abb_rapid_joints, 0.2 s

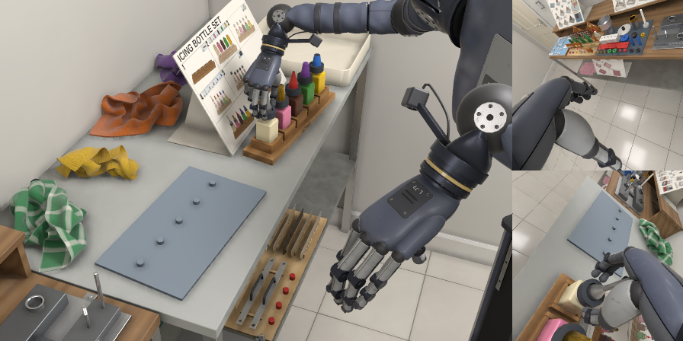R joints -43 47 49 83 97 -76 -81, 239 -604 133, 0 0 -100, 81 59 0, 47, tips 15 15 124, 24 77 125, 6 78 125, -10 40 65, -21 39 59. L joints 79 53 -58 124 63 -97 61, 498 201 437, 0 0 -100, -100 0 0, 96, tips 15 12 123, 21 -106 124, 4 -106 125, -13 -107 122, -28 -104 102. Torso joints 887. Camera 856 609 997, -34 -71 -62, -90 44 0
T_ROB_R: MoveAbsJ [-43.1,46.7,49.2,82.7,96.8,-75.5,-80.6], vmax, fine, tool0;
T_ROB_R: g_MoveTo 47.2;
T_ROB_R: Set_thumb [14.6,15.3,124.3];
T_ROB_R: Set_index [23.9,77.3,125.3];
T_ROB_R: Set_middle [6.4,77.6,125.3];
T_ROB_R: Set_ring [-9.6,39.9,65.2];
T_ROB_R: Set_little [-21.0,38.7,59.3];
T_ROB_L: MoveAbsJ [79.1,53.0,-57.9,123.8,62.9,-97.4,61.1], vmax, fine, tool0;
T_ROB_L: g_MoveTo 96.0;
T_ROB_L: Set_thumb [15.1,12.0,123.1];
T_ROB_L: Set_index [21.1,-105.7,124.2];
T_ROB_L: Set_middle [4.0,-106.2,125.3];
T_ROB_L: Set_ring [-12.5,-106.9,121.5];
T_ROB_L: Set_little [-28.1,-104.4,102.2];
Set_torso [887.4];

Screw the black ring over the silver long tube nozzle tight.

T_ROB_R: MoveAbsJ [-37.2,55.4,40.4,72.9,100.7,-88.4,-103.9], vmax, fine, tool0;
T_ROB_R: g_MoveTo 46.9;
T_ROB_R: Set_thumb [14.8,16.1,124.3];
T_ROB_R: Set_index [23.9,77.5,125.3];
T_ROB_R: Set_middle [6.4,77.3,125.2];
T_ROB_R: Set_ring [-9.7,39.7,65.3];
T_ROB_R: Set_little [-20.7,38.7,59.3];
T_ROB_L: MoveAbsJ [79.1,53.0,-57.9,123.8,62.9,-97.3,61.1], vmax, fine, tool0;
